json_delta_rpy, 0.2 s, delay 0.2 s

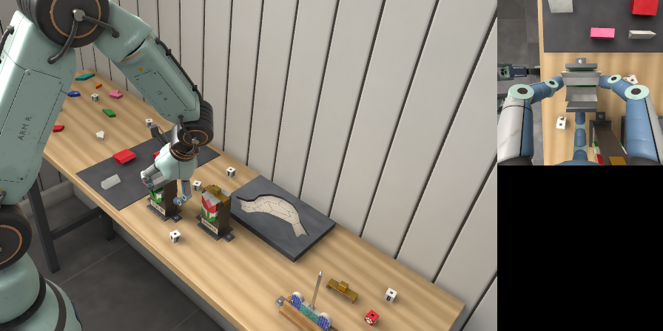R 376 40 90, 0 41 -91, 86 -46 -21, 61, tips 0 -34 147, 31 19 148, -39 23 147. Base. Camera -158 -640 820, 62 50 -61, 67 -74 8

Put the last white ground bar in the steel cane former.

{"arm": {"position": {"x": 0.3, "y": 0.6, "z": -5.7}, "rotation": {"roll": -3.2, "pitch": 0.0, "yaw": 0.0}, "grip": 0.33}}
